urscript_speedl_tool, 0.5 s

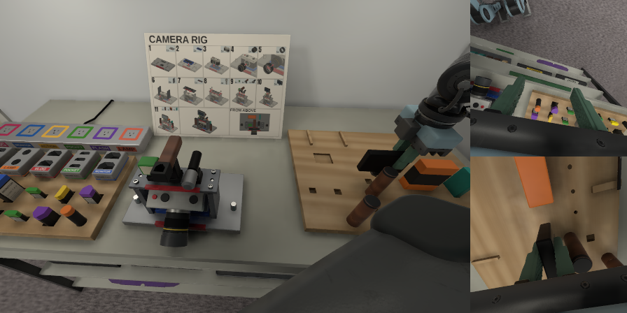R 392 356 325, 1 100 1, -7 1 -100, 18. L -349 193 11, 0 100 0, -100 0 -3, 70. Base. Head -27 47. Camera 463, 0 73 69, 100 0 0

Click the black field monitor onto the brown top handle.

speedl(in_tool([-0.150, -0.038, -0.177, -0.01, -0.02, -0.72]), a=5) # right
rq_move(255) # right
speedl(in_tool([0.000, 0.000, 0.000, 0.00, 0.00, 0.00]), a=5) # left
rq_move(93) # left
set_base([0.000, 0.000, 0.000])
set_head([0.00, 0.00])
